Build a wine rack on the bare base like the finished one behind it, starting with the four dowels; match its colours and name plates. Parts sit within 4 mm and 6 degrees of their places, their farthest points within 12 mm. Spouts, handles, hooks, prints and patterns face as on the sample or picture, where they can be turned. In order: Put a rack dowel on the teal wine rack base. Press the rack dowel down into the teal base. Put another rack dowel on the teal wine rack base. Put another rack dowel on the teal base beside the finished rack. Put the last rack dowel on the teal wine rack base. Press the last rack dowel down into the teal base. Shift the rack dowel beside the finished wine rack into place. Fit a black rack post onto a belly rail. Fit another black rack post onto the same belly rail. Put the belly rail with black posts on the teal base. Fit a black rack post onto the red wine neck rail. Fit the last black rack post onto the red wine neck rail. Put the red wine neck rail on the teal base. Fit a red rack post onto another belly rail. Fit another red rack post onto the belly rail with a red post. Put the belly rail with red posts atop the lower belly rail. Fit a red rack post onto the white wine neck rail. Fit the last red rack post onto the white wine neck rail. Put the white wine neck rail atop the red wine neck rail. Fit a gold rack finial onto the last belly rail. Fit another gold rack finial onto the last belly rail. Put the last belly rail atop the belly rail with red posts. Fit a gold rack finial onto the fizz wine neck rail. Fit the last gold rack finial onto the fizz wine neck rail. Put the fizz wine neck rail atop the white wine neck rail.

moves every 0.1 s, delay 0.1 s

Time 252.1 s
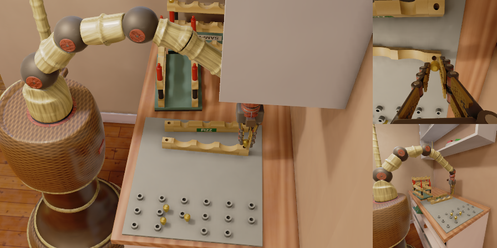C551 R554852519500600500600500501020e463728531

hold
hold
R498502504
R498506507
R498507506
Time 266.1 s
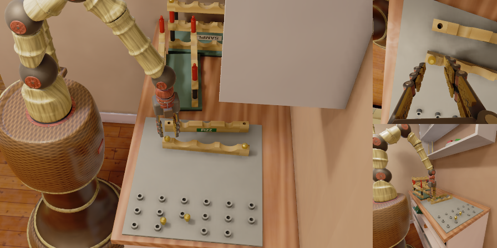C551 R483850530502600501597498525042e421695537

R518495497499481500500
R519498497500480500500
R518499497500480500500
R518500497500481500500
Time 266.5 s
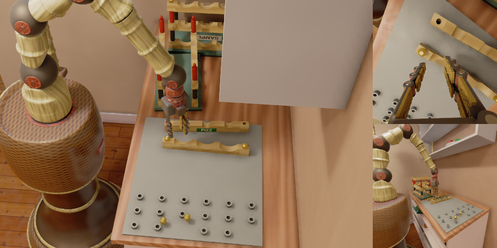C551 R491849529501600501586499551042e425697537

R518501497500481500500
R519502497500481500500
R518503497499481499500
R518504497499481499500
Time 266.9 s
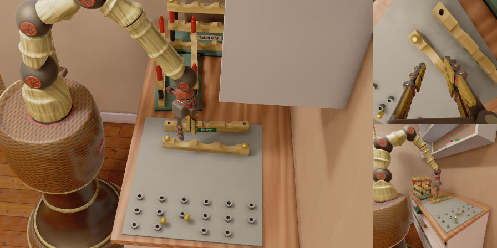C551 R500850528500600501568499573042e431700536

R517504497500481500500
R517504497500480500500
R518504496500480499500
R518505497500481499500
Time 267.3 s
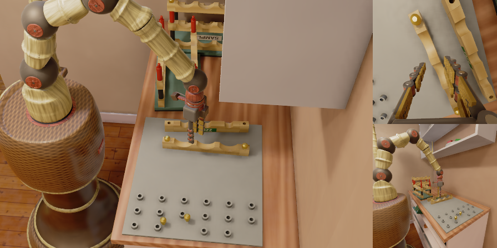C551 R508853527500600501544500590042e437704535

R517505497499481500500
R516505498499482500500
R514504498500485499500
R507502498500491499500
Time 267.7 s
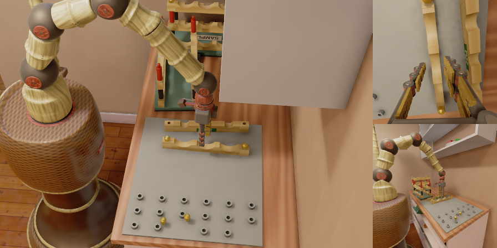C551 R515856526499600500518500598042e443709535

hold
hold
R499498500
R500500500
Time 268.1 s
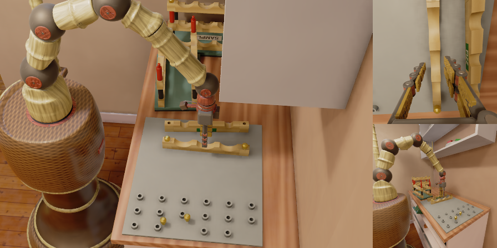C551 R516856526500600500513500599042e444710534

R501506500
R501513499
R500519499500501500500
R499521499
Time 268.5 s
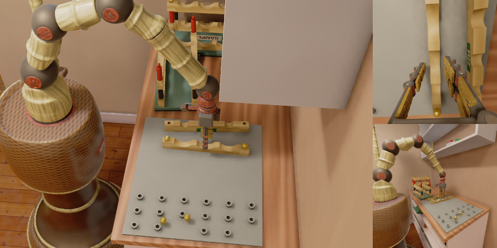C551 R517860526500600500513500599042e446712534

R498520500
R499515500
R499507500
R499501499
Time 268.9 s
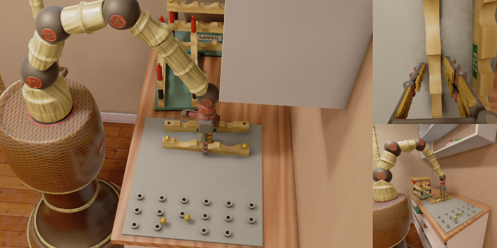C551 R517869526500600500514500599042e450717534

R499498499
R498498499500500500460
R499498500500500500460
R500498500500500500460
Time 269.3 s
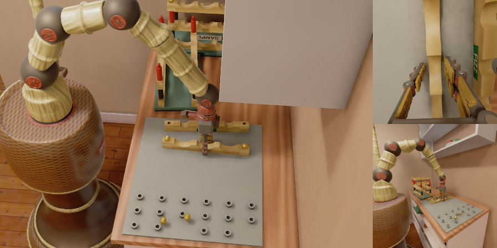C551 R517869526500600500514500599042e451718534

hold
hold
R498498499501500499462
hold
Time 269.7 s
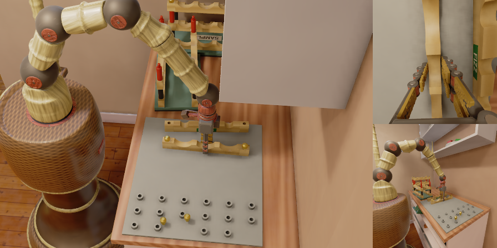C551 R517869526500600500514500599026e451718534

R499498499500500500500
hold
hold
hold
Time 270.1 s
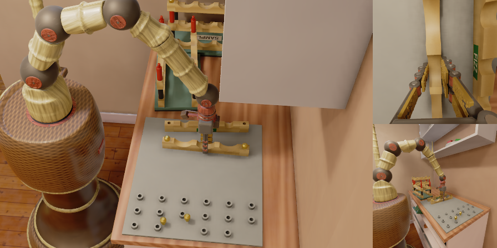C551 R517869526500600500514500599025e451717534

R499489499
R498478499500499500500
R499465500500494500500
R498458501500489500500
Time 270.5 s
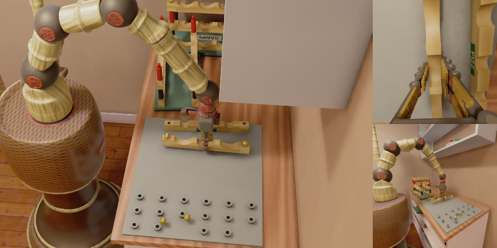C551 R517863526500600500512500599025e449715534

R498455502500485500500
R498456504500482500500
R497457507500481500500
R496458510500481501500
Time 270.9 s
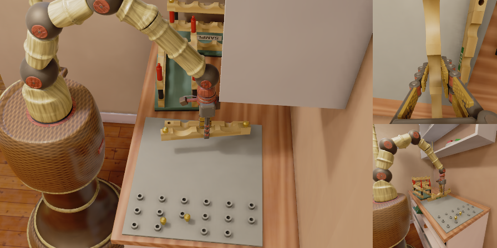C551 R517845527501600500488500599025e440705536

R496458513500481501500
R496459516500481500500
R494462519500481500500
R493464522500482500500
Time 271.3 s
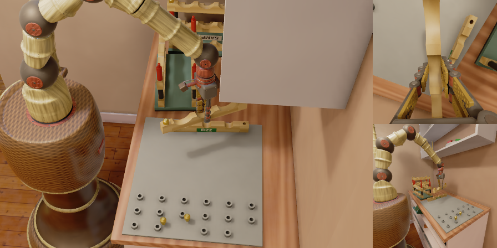C551 R515829534500600500460501592025e431697539

R493466526501482500500
R493468528501481500500
R492472531500481501500
R491475532500481501500
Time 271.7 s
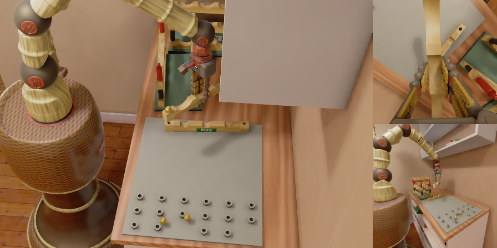C551 R513815545501600500436501577025e423691543

R491477534500481500500
R491478535501482500500
R490481537501482500500
R490482537501481500500
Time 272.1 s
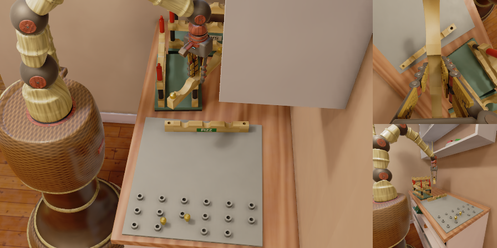C551 R509807560500600500417500556025e417688548

R490483538501481500500
R491484538501481500500
R491485538500481500500
R490485538500482500500
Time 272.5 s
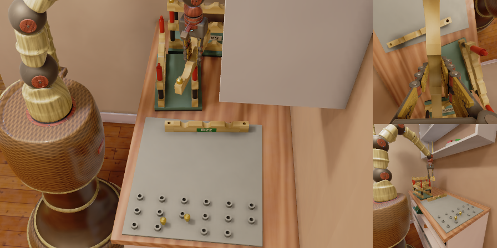C551 R506801577500600500405500531025e413686553

R489486538501482500500
R489488538501482500500
R490491539501487500500
R490495539501493500500
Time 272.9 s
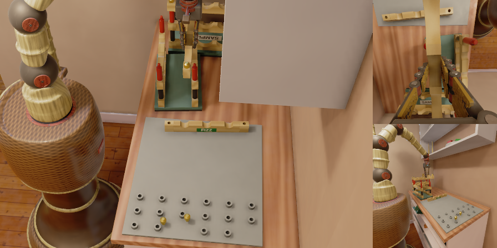C551 R502796594500600499400501504025e411685558

R492503529501497500500
R495508516
R497506505
hold
